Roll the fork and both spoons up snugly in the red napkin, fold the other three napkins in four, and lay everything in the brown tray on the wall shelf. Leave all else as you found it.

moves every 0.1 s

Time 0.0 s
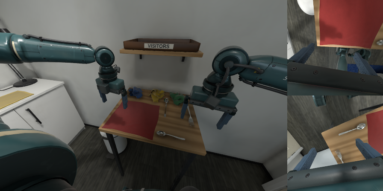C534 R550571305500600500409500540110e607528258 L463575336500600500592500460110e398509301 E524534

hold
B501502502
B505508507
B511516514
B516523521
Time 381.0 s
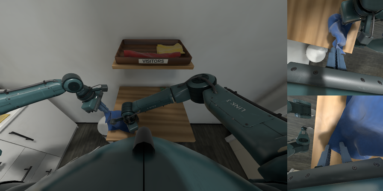C548 R481646307499600501456498590025e548558305 L448613318530595503499504400002e373552268 E500548

R501506498
R501506499
hold
R500502500
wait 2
R501502499500500500496
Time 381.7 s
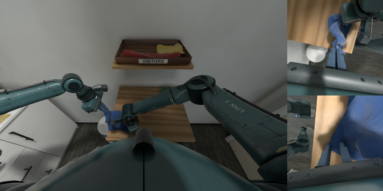C548 R481648306499600502456498590025e548559305 L448613318530595503499504400002e373552269 E500548

hold
R501502500499500499497
hold
hold
hold
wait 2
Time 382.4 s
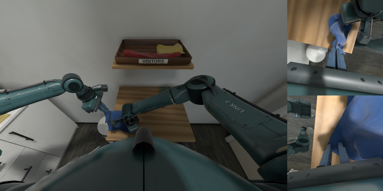C548 R481648306499600501456498590018e548559305 L448613318530595503499504400002e373552269 E500548

R501502499500500500494
hold
R501502500
hold
R501502500499500499497
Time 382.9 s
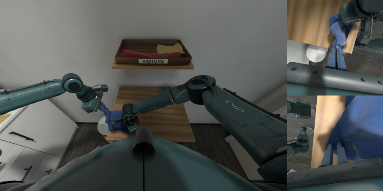C548 R481648307499600502456498590010e548559305 L448613318530595503499504400002e373552269 E500548

hold
R500502499500500500497
R501502499500500500500
R501502500
hold
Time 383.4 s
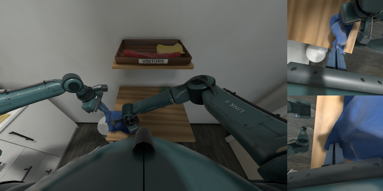C548 R481648307499600502456498590003e548559305 L448613318530595503499504400002e373552269 E500548

hold
R501502499500500499497
hold
hold
R501502500
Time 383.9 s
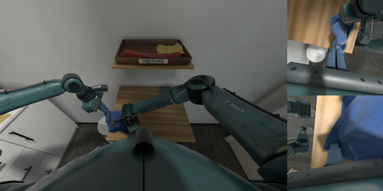C548 R481648306499600502456498590000e548559305 L448613318530595503499504400002e373552269 E500548

R501502500499500500500
hold
hold
R501497500500500500510 L500499500
R502491500 L500498500
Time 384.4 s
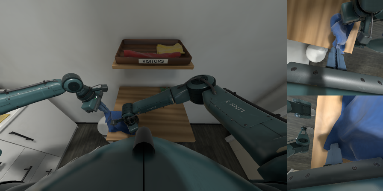C548 R481647306499600501456498590002e548559305 L448612318530595503499504400002e373552268 E500548

R502487500 L500497500
R503485500500500500508 L500497500
R507485501499501502500 L502493500499498500500
R512485501497502504506 L505488499498495501500
R518485503496504508500 L509482499498492502500e504492509
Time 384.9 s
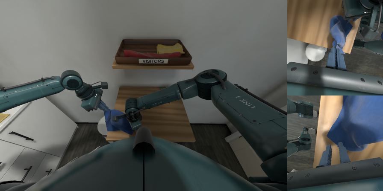C548 R485639307494600499457498590020e554555307 L450608318529596503504502400002e374551269 E500548

R523485503495505512504 L511478498497490503500
R526486503493506514500 L513474498496487504500
R526487504492507515506 L513473497495486504500
R524489504493506514500 L513474498496485504500
R520490503494506514500 L512476498496486504500
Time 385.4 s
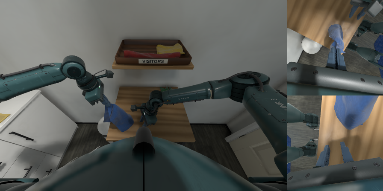C548 R498633308469595490468499595030e581554302 L456595317522598503528497404002e378547277 E500548

R515492502495506513500 L510479499497486503500
R512493503497506513500 L509481499497485502500
R510494502498505513500 L509482498497484501500
R509493502498505513500 L509481499497483501500
R508494501497505513500 L509482499497482502500
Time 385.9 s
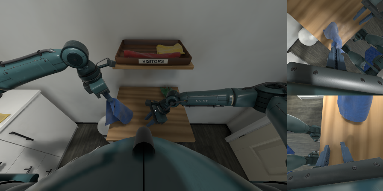C548 R503629309446584490478498598030e598557293 L461585316517598504554494416002e382544283 E500548

R508494502497506514503 L509482499497481502500
R508495502498506514500 L509482499497481502500
R508494502498506514500 L509482499497481502500
R507495502498506513500 L508483499498481502500e511486510
R507496502498506513500 L507484499498482502500
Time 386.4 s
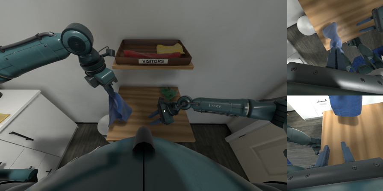C548 R507626310426567494490497599033e609562281 L465575316512599505580494440002e388538289 E500548

R506496502498505512500 L507485499497482502500
R506496502498505511500 L507486499497483502500
R505496502498505510500 L507487499498485501500
R504497501498504509503 L505489500498487501500
R503498501499503508500 L504491500498489501500
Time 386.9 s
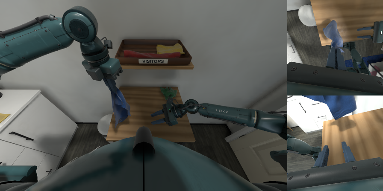C548 R510623312415552499498499600036e614568272 L468568315508600504593494464002e393533293 E500548

R502498501499503507500 L504493500499491501500
R502499500499502504500 L503495499499493501500
R501499500500501502500 L501496499
L500498500500498500500
R500500500500500501500
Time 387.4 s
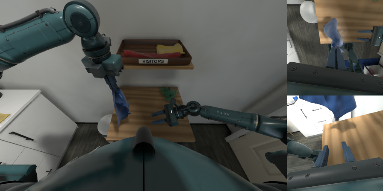C548 R511623312412547501501500600036e615570269 L469566315507600503596494473002e395531294 E500548

hold
hold
hold
hold
hold
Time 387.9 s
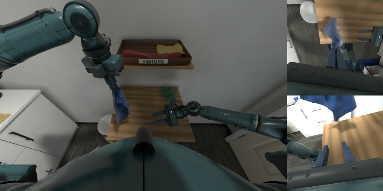C548 R511623312412547501501500600036e614571268 L469566315507600504596494473002e395531294 E500548

hold
hold
hold
hold
hold
hold
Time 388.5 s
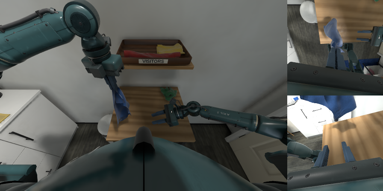C548 R511623312412547501501500600036e614571268 L469566315507600503596494473002e395531294 E500548

hold
hold
R501496500 L500500500499495500500
R501492500500500501500 L500500500499490500500
R502488501 L500500500499486500500
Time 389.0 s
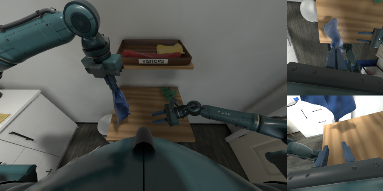C548 R511621312411546501501500600036e615570268 L469566315507600503598494480002e395531294 E500548

R502486500500500501500 L500500500499485500500
R503485501500500501500 L500500500498484500500
R503485501500500502500 L501500500498483500500
R502485500500500502500 L501500501498482500500
R502485500e504492499 L500500501499481500500
